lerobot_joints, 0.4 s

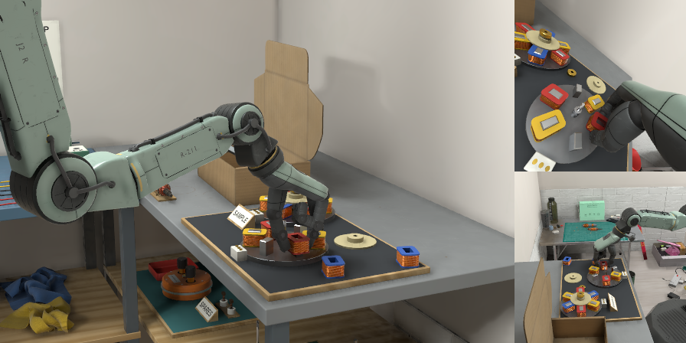R joints 2 6 98 -11 -68 18, 622 -37 52, 0 0 -100, 94 -33 0, 15, tips 20 33 148, 20 80 150, 8 53 76, -13 52 68. Torso joints 724. Camera -393 -1033 550, 66 71 -25, 73 -68 0
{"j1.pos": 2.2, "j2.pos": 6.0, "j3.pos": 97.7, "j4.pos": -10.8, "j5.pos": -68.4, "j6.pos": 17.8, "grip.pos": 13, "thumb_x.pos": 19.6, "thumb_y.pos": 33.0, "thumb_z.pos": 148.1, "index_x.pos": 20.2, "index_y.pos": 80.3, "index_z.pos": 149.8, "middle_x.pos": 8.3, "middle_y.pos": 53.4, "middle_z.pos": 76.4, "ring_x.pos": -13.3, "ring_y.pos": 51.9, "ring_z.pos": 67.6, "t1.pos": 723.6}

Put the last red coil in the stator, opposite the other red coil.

{"j1.pos": 2.2, "j2.pos": 5.8, "j3.pos": 96.3, "j4.pos": -10.9, "j5.pos": -66.7, "j6.pos": 18.1, "grip.pos": 0, "thumb_x.pos": 20.6, "thumb_y.pos": 44.9, "thumb_z.pos": 145.1, "index_x.pos": 22.2, "index_y.pos": 69.2, "index_z.pos": 146.7, "middle_x.pos": 8.3, "middle_y.pos": 53.0, "middle_z.pos": 76.7, "ring_x.pos": -13.3, "ring_y.pos": 51.2, "ring_z.pos": 67.7, "t1.pos": 723.6}
